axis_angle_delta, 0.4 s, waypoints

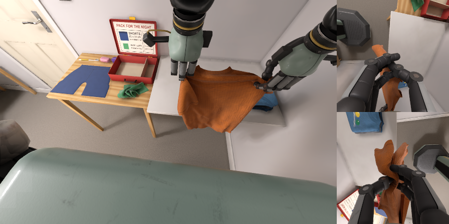R 437 -272 373, 23 1 -97, -97 -3 -23, 3, tips 0 -6 142, 23 3 143, 0 15 147, -23 6 144. L 427 1 398, 24 0 -97, 97 3 24, 0, tips 0 -2 140, 23 6 141, 0 -15 149, -23 6 142. Base. Camera 120 6 654, 50 6 -86, 12 -99 0

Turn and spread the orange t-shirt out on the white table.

right position: 1.1 -0.1 -15.2; rotation: 0.01 0.93 -0.38 4.6; gripper: 0.0; thumb: 0.0 1.4 -0.8; index: 0.0 -0.3 -0.1; middle: 0.0 -1.5 -0.6; ring: 0.0 -0.5 -0.2
left position: 2.1 0.2 -15.9; rotation: -0.01 0.93 -0.38 5.2; thumb: 0.0 -1.1 -0.7; index: 0.0 0.0 0.0; middle: 0.0 2.3 -0.9; ring: 0.0 0.0 0.0
base: 0.0 0.0 0.0
